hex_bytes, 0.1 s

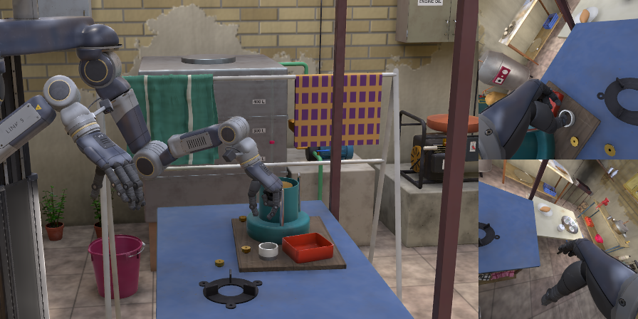R -254 403 1225, 0 100 0, 88 0 -48, 96, tips 15 -12 123, 21 106 124, 4 106 125, -13 107 122, -28 104 102. L 61 573 1596, -12 99 5, -94 -13 32, 12, tips 16 -27 124, 16 -65 125, 7 -43 74, -10 -40 66, -21 -40 59. Base. Camera 735, 0 26 97, 100 1 0

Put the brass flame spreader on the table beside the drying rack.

8008008008008008000008008008008008008008008008008008008008008008006F182A78E82680B79ED9E800800800800800800800800800800800800800800800800800800
